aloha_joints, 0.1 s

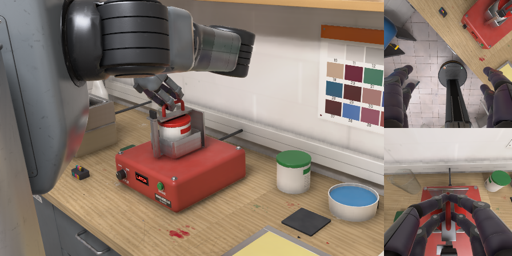R joints 71 30 -74 74 -147 88 -4, 800 -202 283, 45 -45 -77, -70 -71 0, 0, tips 22 -6 176, 22 9 176, -22 7 176, -22 -7 176. L joints 99 49 -84 105 -81 101 -32, 515 107 492, 0 0 -100, 0 -100 0, 151, tips 22 88 176, 22 -88 176, -22 -88 176, -22 88 176. Torso joints 839. Camera -635 -365 759, 93 7 -37, 5 -100 -6
[1.734, 0.849, -1.469, 1.835, -1.406, 1.758, -0.565, 1.00, 0.022, 0.088, 0.176, 0.022, -0.088, 0.176, -0.022, -0.088, 0.176, -0.022, 0.088, 0.176, 1.238, 0.517, -1.293, 1.284, -2.568, 1.543, -0.061, 0.00, 0.022, -0.006, 0.176, 0.022, 0.009, 0.176, -0.022, 0.007, 0.176, -0.022, -0.007, 0.176, 0.839]

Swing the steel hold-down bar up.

[1.734, 0.850, -1.469, 1.837, -1.405, 1.758, -0.563, 1.00, 0.022, 0.088, 0.176, 0.022, -0.088, 0.176, -0.022, -0.088, 0.176, -0.022, 0.088, 0.176, 1.258, 0.527, -1.268, 1.268, -2.526, 1.550, -0.104, 0.00, 0.022, -0.001, 0.175, 0.022, 0.004, 0.174, -0.022, 0.004, 0.174, -0.022, -0.004, 0.174, 0.839]
